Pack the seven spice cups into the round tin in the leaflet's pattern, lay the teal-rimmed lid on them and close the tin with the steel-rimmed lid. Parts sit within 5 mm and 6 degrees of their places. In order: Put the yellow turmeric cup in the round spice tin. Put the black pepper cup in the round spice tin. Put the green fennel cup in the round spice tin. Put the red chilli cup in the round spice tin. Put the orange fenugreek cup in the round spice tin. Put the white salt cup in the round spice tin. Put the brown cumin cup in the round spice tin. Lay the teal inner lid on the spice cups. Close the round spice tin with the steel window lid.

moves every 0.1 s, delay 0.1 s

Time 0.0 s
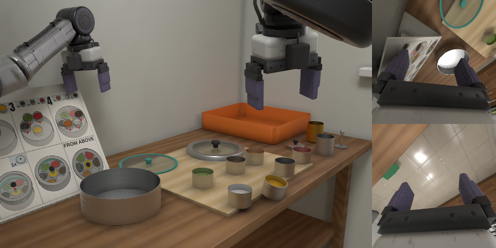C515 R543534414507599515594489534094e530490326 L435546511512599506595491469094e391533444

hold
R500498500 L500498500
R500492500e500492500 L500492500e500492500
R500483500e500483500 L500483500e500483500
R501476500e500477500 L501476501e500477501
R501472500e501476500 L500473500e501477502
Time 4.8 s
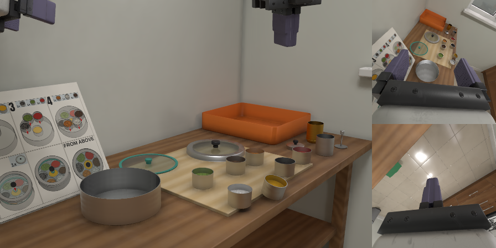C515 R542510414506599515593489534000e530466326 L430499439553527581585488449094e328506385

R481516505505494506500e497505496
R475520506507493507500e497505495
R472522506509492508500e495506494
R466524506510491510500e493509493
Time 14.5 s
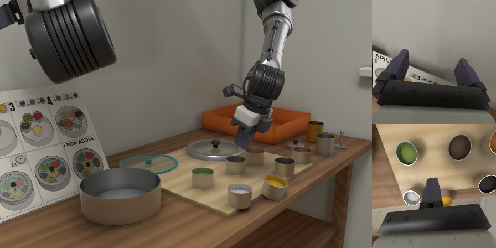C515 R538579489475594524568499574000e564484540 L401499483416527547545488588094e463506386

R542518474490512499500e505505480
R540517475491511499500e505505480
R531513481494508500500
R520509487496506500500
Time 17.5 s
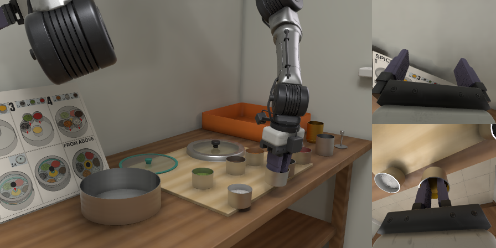C515 R557591478491599508583503556016e565487532 L401499483416527547545488588094e463507386

R494479498496497495500
R480474497495493494500
R464476495495488494500e488502520
R451484493496484496500
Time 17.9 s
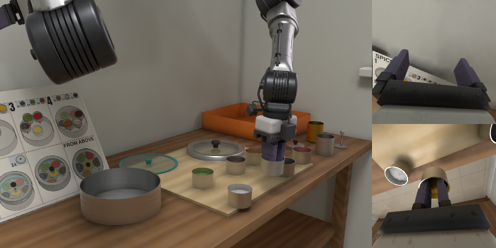C515 R552582477497600502578501562016e565484537 L401499483416527547545488588094e463507386

R447492493498482498500
R446498492500482499500
R445500493500482500500
R444501493500482500500
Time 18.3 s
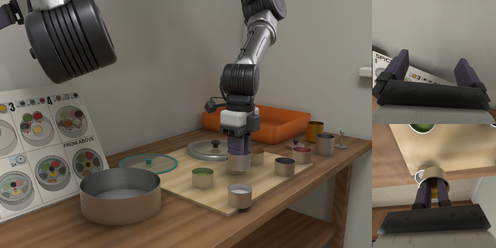C515 R530579474500600500560500580016e556491540 L401499483416527547545488588094e463506386

R444500493500482500500
R445500492500482500500
R445500493500482501500
R445500493500482501500
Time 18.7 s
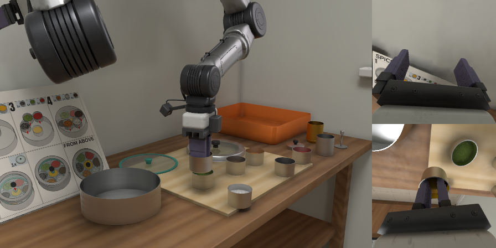C515 R507579470500600500537500593016e543501538 L401499483416527547545488588094e463506386

R445500493500482500500
R445501493500483500500
R445502493500484500500
R447503493500485500500
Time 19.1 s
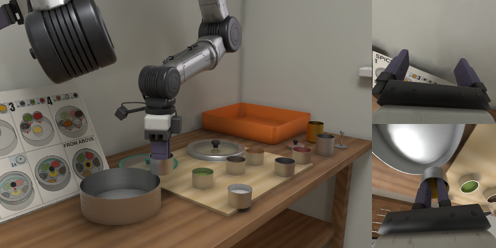C515 R483579467500600500512500599016e525510536 L401499483416527547545488588094e463506386

R449504494500486500500
R459503495500490500500
R472502497500494500500
R487501498500497500500
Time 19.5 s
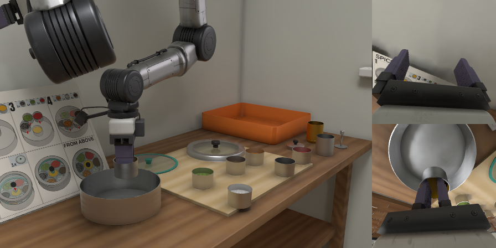C515 R464581465500600500494500600016e507514532 L401499483416527547545488588094e463506386

hold
hold
hold
hold
R500505500
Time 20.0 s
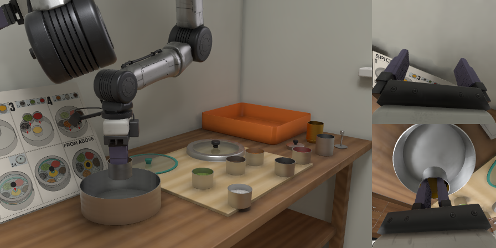C515 R462581464500600500493500600016e504515532 L401499483416527547545488588094e463506386

R500510501
R500512500
R500511500
R500512500
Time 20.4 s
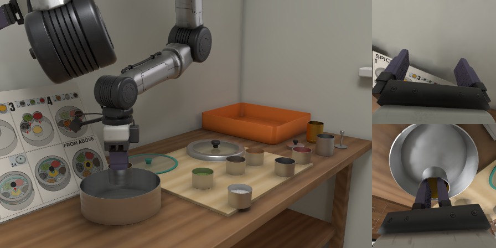C515 R462585464500600500493500600016e503515531 L401499483416527547545488588094e463506386

R500513500
R500514500
R500515500
R500516500
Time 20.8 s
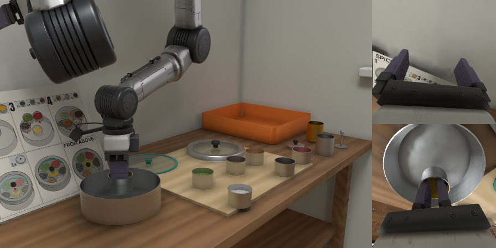C515 R462591464500600500493500600016e503515529 L401499483416527547545488588094e463506386

R500516499
R500515500
R500512500
R500508500
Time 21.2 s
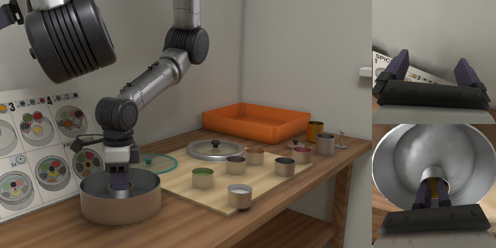C515 R462598464500600500493500600016e501516527 L401499483416527547545488588094e463506386

R500505500
R500503500
R500502500
hold
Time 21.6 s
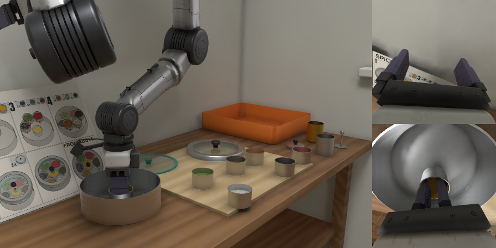C515 R462600464500600500493500600016e501516526 L401499483416527547545488588094e463506386

R500501500500500500497
hold
hold
hold
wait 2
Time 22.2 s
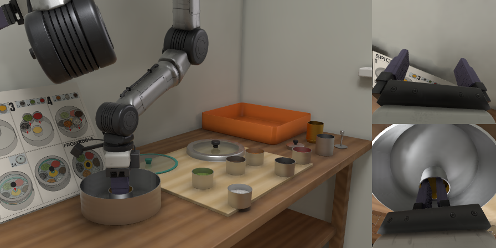C515 R462600464500600500493500600013e501516526 L401499483416527547545488588094e463506386

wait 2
R500494500500500500487
R500487500
R500481500
R501476501
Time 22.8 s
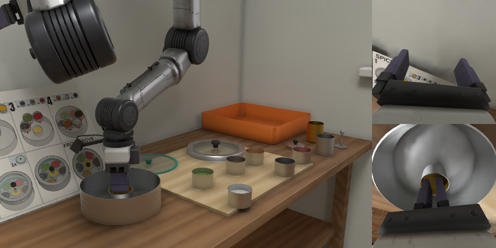C515 R462596464500600500493500600007e501516527 L401499483416527547545488588094e463506386

R506466503500500502500
R513460506499501506500
R526468512498502511500
R538482518497503515500
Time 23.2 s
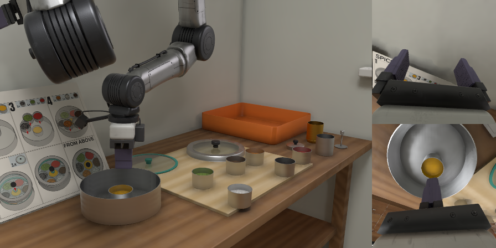C515 R465582466494600499494501600000e506514533 L401499483416527547545488588094e462506386

R545493521497504518500
R546498521497504519500
R546499520497504519500
R547499521498504518500
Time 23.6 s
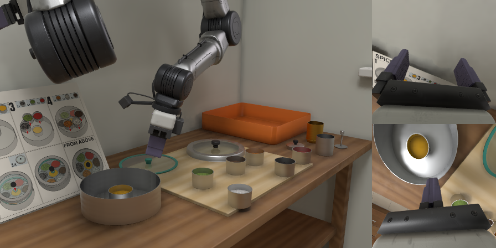C515 R483579475469595495499504600000e526506545 L401499483416527547545488588094e462506386

R549499523500505517500
R548499523503507515500
R547499523506510511500
R544499522509513507500
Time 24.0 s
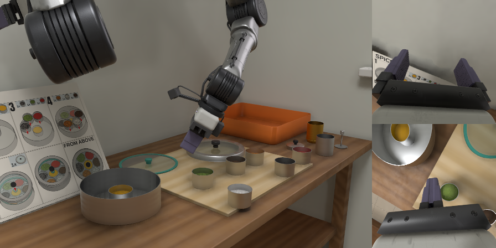C515 R504578484448586501507503600000e546494549 L401499483416527547545487588094e462506386

R540500521511515501500
R539502520510515496500
R541504520505515492500
R546506521500515490500
